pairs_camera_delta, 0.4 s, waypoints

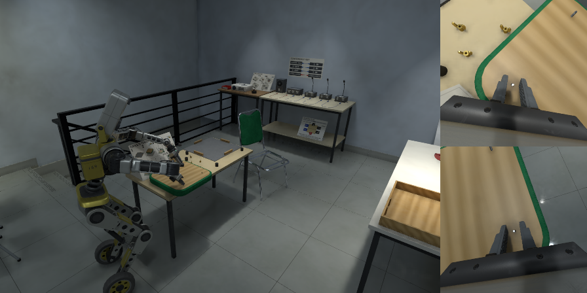R -283 267 1953, 36 63 69, 72 28 -64, 26. L -336 135 2253, 52 81 26, -16 39 -91, 25. Base. Camera 1720, 0 -92 -40

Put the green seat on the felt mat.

R: rotation rx=+0.1 ry=+0.0 rz=+0.0 grip=-26 | L: position x=-1 y=+0 z=+0 rotation rx=+0.0 ry=+0.0 rz=+0.0 grip=-25 | base forward=+0 left=+0 turn_left=+0.0
